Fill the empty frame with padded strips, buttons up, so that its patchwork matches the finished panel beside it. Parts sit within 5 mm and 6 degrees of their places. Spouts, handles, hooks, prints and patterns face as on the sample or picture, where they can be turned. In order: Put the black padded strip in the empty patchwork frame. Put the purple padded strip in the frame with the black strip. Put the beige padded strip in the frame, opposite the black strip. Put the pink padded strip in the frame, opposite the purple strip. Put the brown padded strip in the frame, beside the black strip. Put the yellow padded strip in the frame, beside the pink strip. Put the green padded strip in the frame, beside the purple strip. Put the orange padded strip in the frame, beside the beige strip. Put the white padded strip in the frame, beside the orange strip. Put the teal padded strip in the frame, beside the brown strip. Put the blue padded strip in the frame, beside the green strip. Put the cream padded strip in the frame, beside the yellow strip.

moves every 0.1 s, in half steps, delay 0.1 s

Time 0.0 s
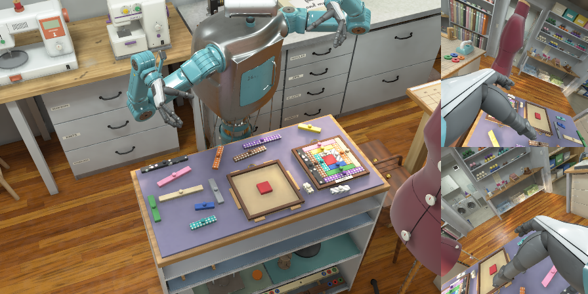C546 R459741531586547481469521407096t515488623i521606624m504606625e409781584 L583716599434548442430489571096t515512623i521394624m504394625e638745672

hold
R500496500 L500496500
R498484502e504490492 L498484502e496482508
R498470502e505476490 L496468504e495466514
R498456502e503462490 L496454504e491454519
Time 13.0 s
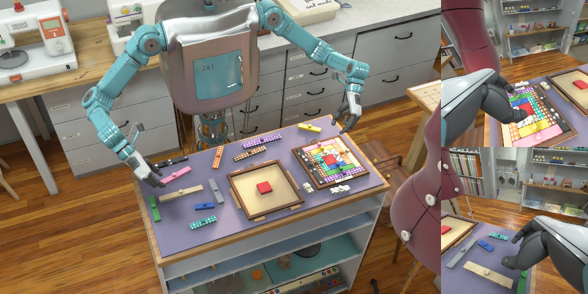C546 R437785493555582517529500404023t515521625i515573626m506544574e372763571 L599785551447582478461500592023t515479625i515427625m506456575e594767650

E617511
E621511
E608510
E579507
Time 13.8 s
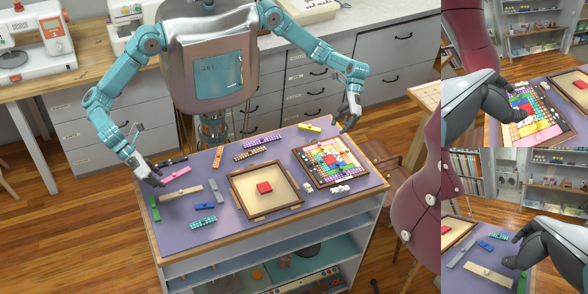C546 R437785493555582517529500404023t515521625i515573626m506544574e372763571 L599785551447582478461500592023t515479625i515427625m506456575e594767650

hold
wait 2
R499500502499498502500 L497500501503502499500
R501502504499496504500 L493500502503504497500
R500502511497488508500 L482500502503512492500
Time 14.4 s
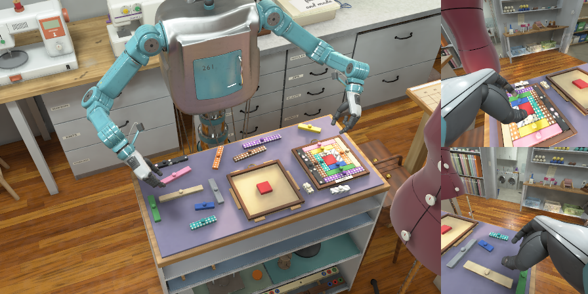C546 R437785493554583517530500405023t515521625i515573626m506544574e372763571 L598785551448583479463500593023t515479625i515427625m506456575e595767650

R500502519495480513500 L471502505504520489500
R500504525493474519500 L462506506506526483500
R500508530491470520500 L458508506505530480500
R501514532489468519500 L455510507503532480500
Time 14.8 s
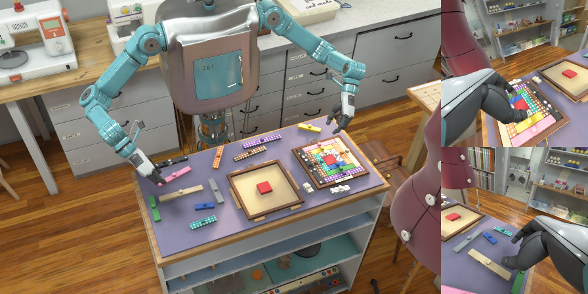C546 R436786498540589521547500412023t515521625i515573626m506544574e370760570 L591786553455589491479500598023t515479625i515427625m506456575e596765649

R501518532489468519500 L453514507503532480500
R501520532487468519500 L452518509503532480500
R499524532488468517500 L452522509501532479500
R499528534486468516500 L454524509499530478500
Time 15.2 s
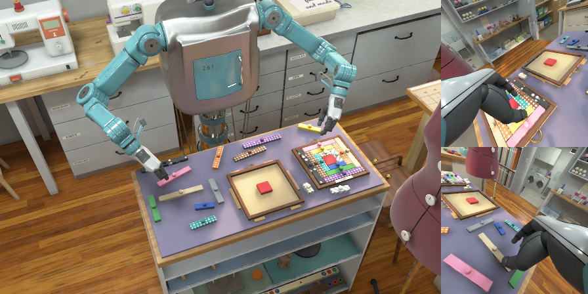C546 R436791505522595520566500425023t515521625i515573626m506544574e369758571 L581790555468595501503500600023t515479625i515427625m506456575e597765647

R501528534484470516500 L452524509497530480500
R500528536484470516500 L452526511497532480500
R500528536485468514500 L452528511497532480500
R498526535483468513500 L454526511494532481500
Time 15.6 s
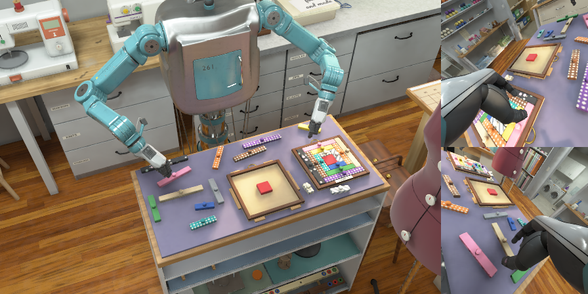C546 R435797512508599512582500442023t515521625i515573626m506544574e366757574 L572796557484599505526500597023t515479625i515427625m506456575e596766647

R498524535481468510500 L454524511492532480500
R498520535480468510500 L453520513492532480500
R498516535480470510500 L451518512491530482500
R498512535480470508500 L453516513490530481500
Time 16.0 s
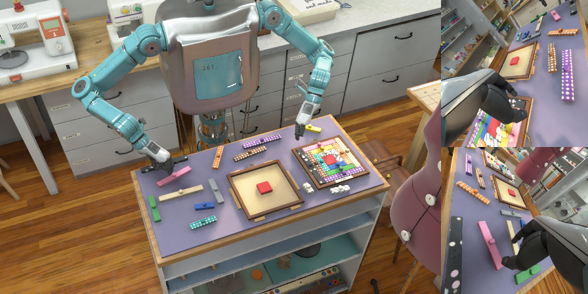C546 R434801519499600497593500462023t515521625i515573626m506544574e363755579 L563800560499600500547500588023t515479625i515427625m506456575e594768647

R497508537480468508500 L453514513489532483500
R496506537479468505500 L455508514489532483500
R496504537478468503500e480482531 L455506514487532483500
R496502537478470503500e482484534 L454504516486532485500
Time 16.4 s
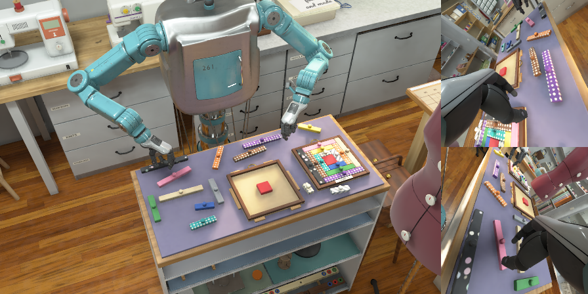C546 R433803526497598481599500485023t515521625i515573626m506544574e358751585 L553802562512599490566500575023t515479625i515427625m506456575e593769647

R495502538478470503500e483484536 L454502516486532486500
R494502536478468501500e484486539 L457500514483530488500
R494502536479468499500 L457500514483530488500
R492502535477470498500 L456502516483532488500
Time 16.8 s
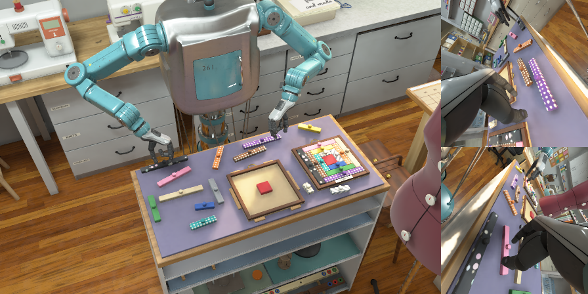C546 R432803534504593463599500511023t515521625i515573626m506544574e355748593 L543802565518595473583500555023t515479625i515427625m506456575e592770648

R492502535478470496500 L456502516482532490500
R492504533480470497500 L458502517482532491500
R494508530482472496500 L459502515480530491500
R494520523486480497500 L461504514481530493500
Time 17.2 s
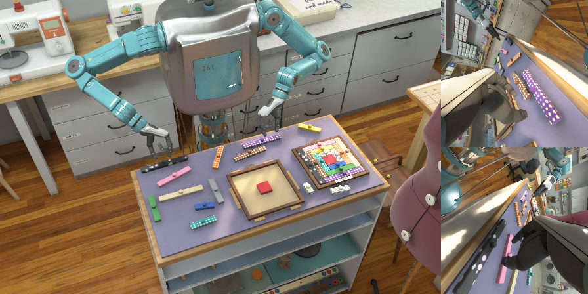C546 R431803540514587453596500529023t515521625i515573626m506544574e354747603 L535803567517589458593500538023t515479625i515427625m506456575e592770650

R495532515491486497500 L464508513483528494500
R500530506 L475520510487520495500
R499522502 L483532505492512499500
R500510500 L493530502
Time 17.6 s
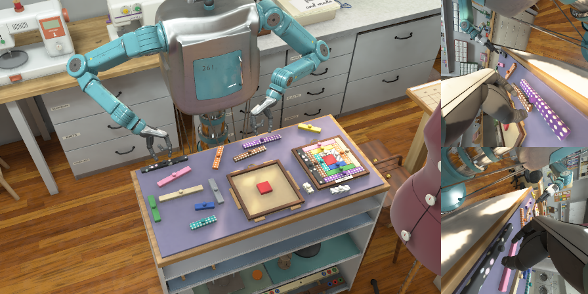C546 R431809542518585451594500535023t515521625i515573626m506544574e354748605 L529807569512584447597500522023t515479625i515427625m506456575e591771653

R500504500 L497522501
L499510502500500500500
hold
hold
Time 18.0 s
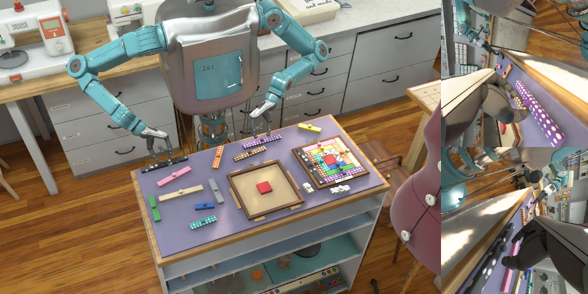C546 R431809542518585451594500535023t515521625i515573626m506544574e355749605 L529809569512584447597500522023t515479625i515427625m506456575e591771654

R500508500t500507500i500493500
R500516500
R500520500t500507500i500493500
R500518500t500506500i500493500
R500512500t500505500i500493500
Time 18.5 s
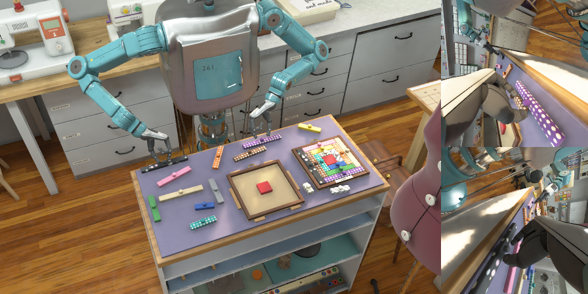C546 R431813542518585451594500535012t515527625i515566626m506544574e355750605 L529809569512584447597500522023t515479625i515427625m506456575e591771654

R500506500t500505500i501493500
Rt500505500i501492500
R498504499499500502500t500506499i501491499
Rt500501500i501490499
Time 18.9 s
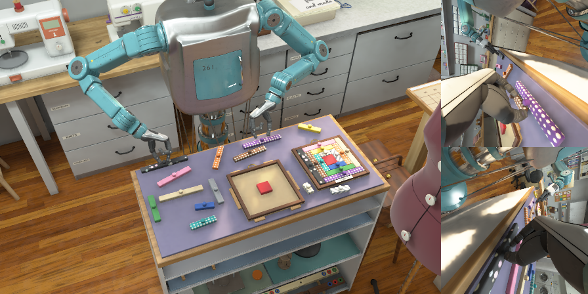C546 R431813542519585450594500535005t515532625i515561627m506544574e355750605 L529809569512584447597500522023t515479625i515427625m506456575e591771654

Rt500504499i501492498
Rt501509497i502488496m500500498
Rt502515495i503484494m500500497
Rt502518494i502486494
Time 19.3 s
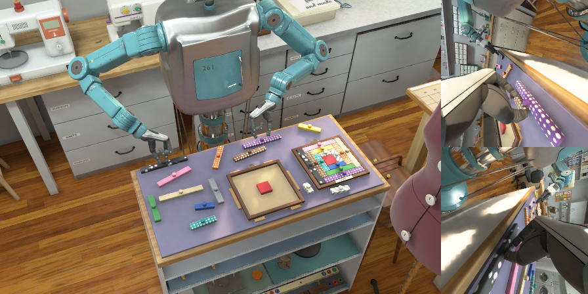C546 R431813542518585450594500535004t515531625i516555626m506544573e355750605 L529809569512584447597500522023t515479625i515427625m506456575e591771654

R498502499t502517495i502488495m500500497
R500494500m500500497
R500484500m500500497
R500460500t501514496i502488495m500500497
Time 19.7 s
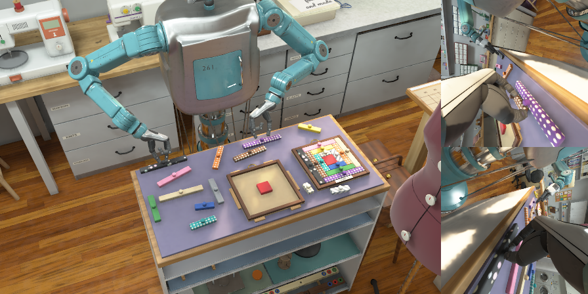C546 R431813542518585450594500535003t515532625i516557626m506544570e355749605 L529809569512584447597500522023t515479625i515427625m506456575e591771654

R503442499t501509498i502492497m500500497
R513446494500506500500t501508498i501493498m500500497
R526460488500514500500m500500497
R541478479500524500500t501510497i501491497m500501498
